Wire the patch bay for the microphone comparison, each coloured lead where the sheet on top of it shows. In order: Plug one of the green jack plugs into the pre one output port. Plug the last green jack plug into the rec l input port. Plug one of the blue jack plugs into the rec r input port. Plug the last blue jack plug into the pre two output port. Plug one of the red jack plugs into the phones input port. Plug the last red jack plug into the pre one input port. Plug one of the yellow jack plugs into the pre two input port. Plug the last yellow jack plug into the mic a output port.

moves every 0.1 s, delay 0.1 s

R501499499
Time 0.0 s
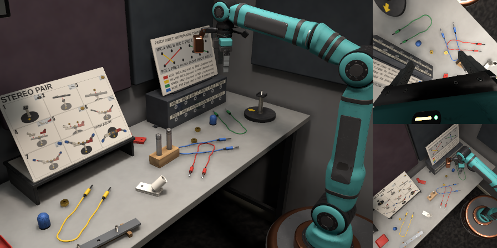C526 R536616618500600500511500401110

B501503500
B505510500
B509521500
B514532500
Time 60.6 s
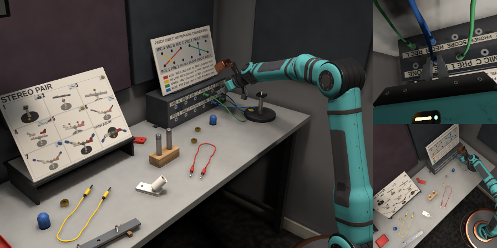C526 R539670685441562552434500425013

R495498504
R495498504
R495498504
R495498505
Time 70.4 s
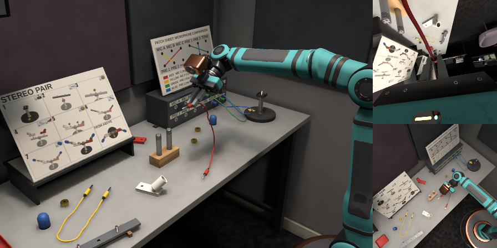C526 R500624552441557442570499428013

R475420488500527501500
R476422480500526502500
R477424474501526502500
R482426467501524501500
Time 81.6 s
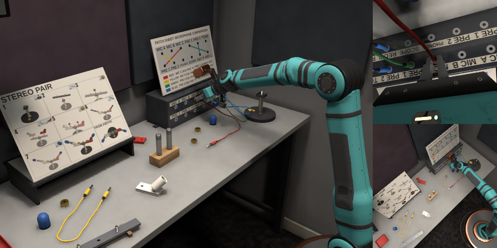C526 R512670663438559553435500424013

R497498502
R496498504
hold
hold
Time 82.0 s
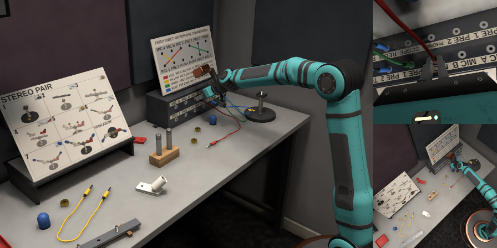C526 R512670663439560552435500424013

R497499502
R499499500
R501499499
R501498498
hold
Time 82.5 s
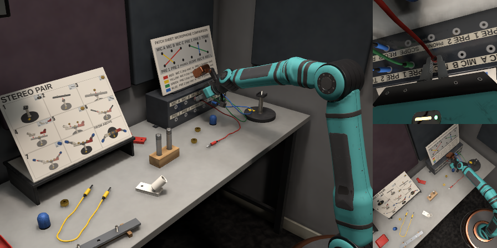C526 R512670663439559552435500424013

R501498499
hold
R501498499
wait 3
R501498499500500500519
hold
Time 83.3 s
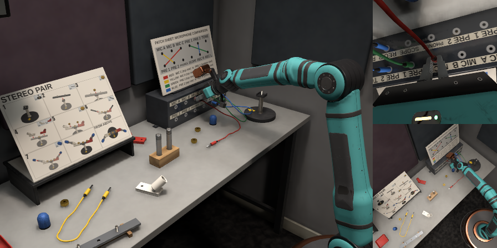C526 R512670663439559552435500424013

hold
hold
R502498499
R504494496
R509489492
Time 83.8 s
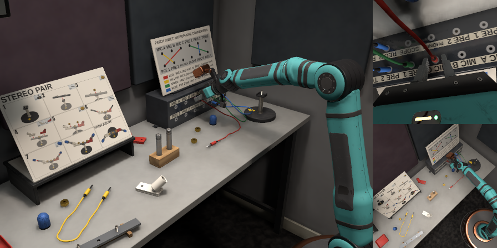C526 R512670663439559552435500424032

R516479484500498500500
R521472476501495500500
R520466468501487500500
R516465462501479501500
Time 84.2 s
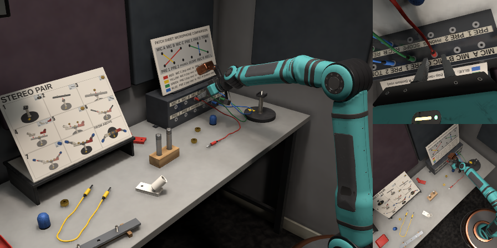C526 R518662656436559549439501421032

R511466457500471501500
R509468453500465502500
R509472450500462502500
R509478448500461502500
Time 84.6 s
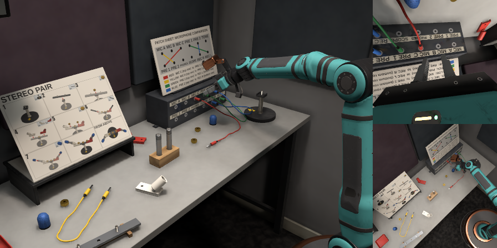C526 R521652642422558524470501404032

R511485447500460501500
R512495447500460500500
R513507448499460500500
R514520448499460500500
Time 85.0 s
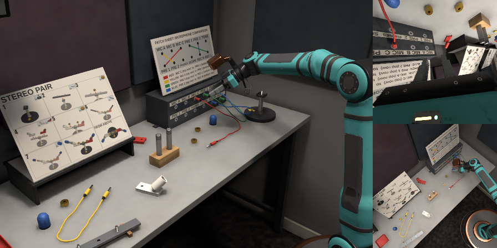C526 R525650625419558489514501401032

R514535449499461499500
R515547451499462499500
R514556455499465498500
R512559460499469498500
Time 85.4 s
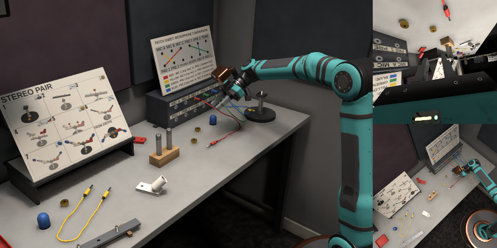C526 R529664609431559457554501416032

R508556467500476498500
R503549474500483499500
R500536482500490499500
R498524488
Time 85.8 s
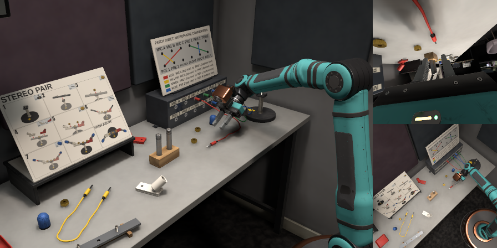C526 R531681600443560443571501430032

hold
hold
hold
R501499499
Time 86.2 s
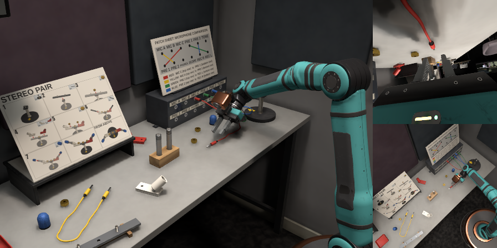C526 R530684598445560442572500431032

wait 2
R500501499
R499504498
R496510496501501500500
R494516494501502499500
R493519493
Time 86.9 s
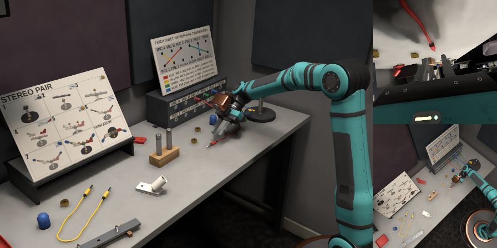C526 R530686598444560443572500430032

R494520493
R496517494
R497513496
R498507497
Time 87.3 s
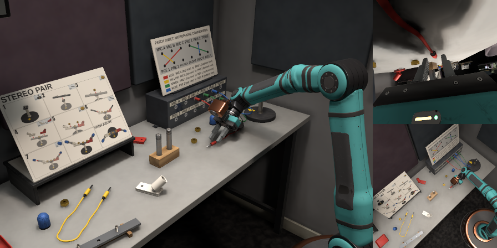C526 R527693596444561444571500429032

hold
hold
R501499499501500500468
hold
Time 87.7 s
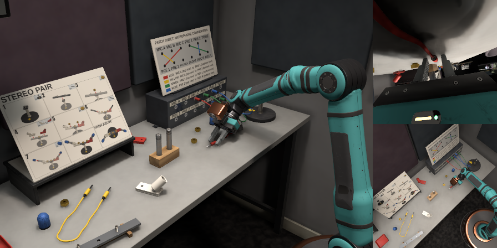C526 R527694595444561444571500430032

hold
hold
R501499500
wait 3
R501493499
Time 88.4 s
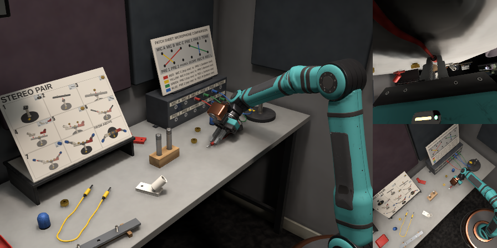C526 R527695596444561444571500430013

R500487500500501500500
R496478504500504500500
R491471509500509500500
R482467517500516501500
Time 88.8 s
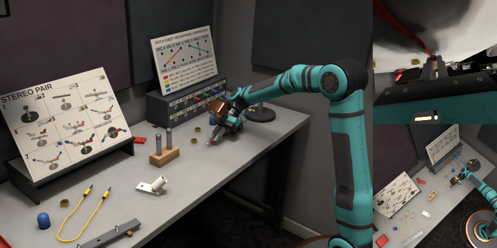C526 R526689597442561446568500427013

R474465525500522501500
R467465531500527501500
R464464535500531501500
R466466535501533501500
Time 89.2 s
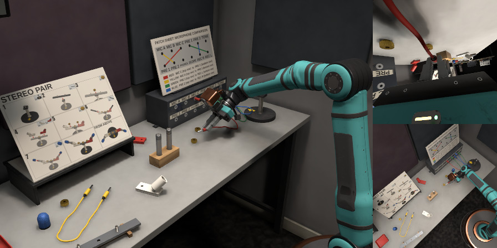C526 R516678606430561463546499411013

R470469532501534501500
R476475527501534501500
R483482522501534501500
R489489517501534501500
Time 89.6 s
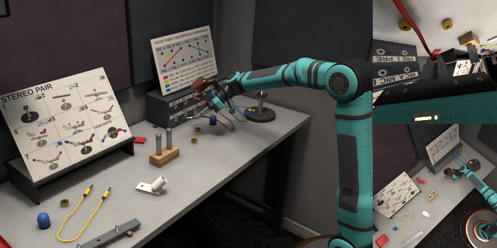C526 R506670616421561492510499400013

R494493513501534500500
R497497510501534500500
R498500509501534500500
R498507511501533500500
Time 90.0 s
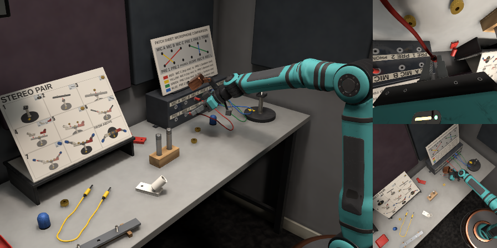C526 R504669620424561522472499404013

R496514513501532500500
R493522514501528500500
R490527515501524500500
R487529515501518500500
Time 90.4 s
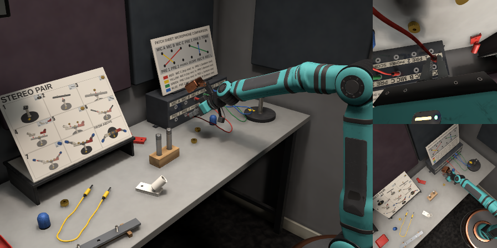C526 R502676625436561546442500419013

R484529516501512501500
R484525515
R487518513
R492511508
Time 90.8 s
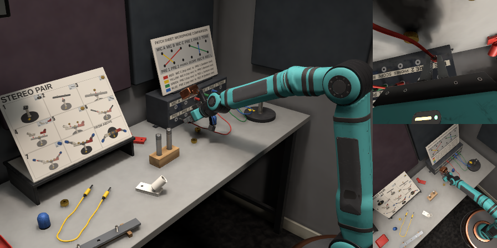C526 R496685630440561553434500425013

hold
hold
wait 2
R499498500
R498498502
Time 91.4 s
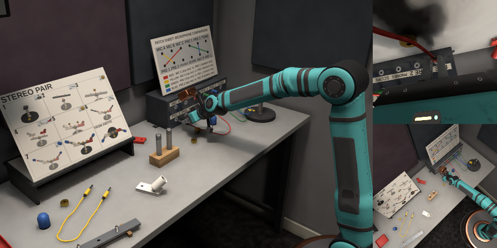C526 R495686631440561553434500425013

R496498503
R496498504
R496498504
R496498504
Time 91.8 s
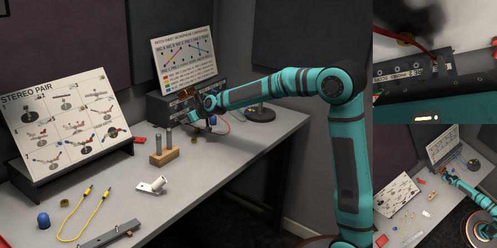C526 R494686632440561553434500425013

R495499505
R495499505
R495498505
R495498504500499500500
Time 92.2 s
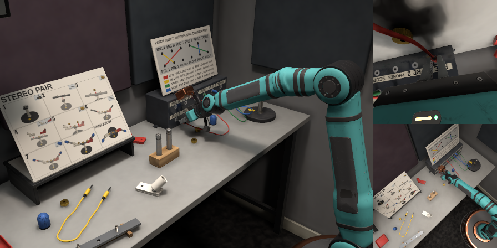C526 R492686634440561553434500425013

R495498504
R495498505
R494498505
R494498505
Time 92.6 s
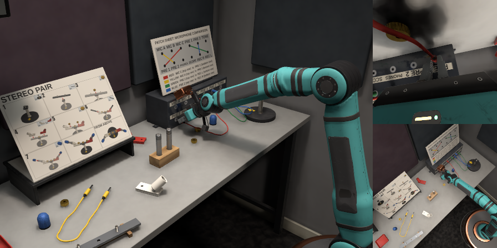C526 R490686635440561552434500425013

R494498505
R493498506
R492499507
R492499506
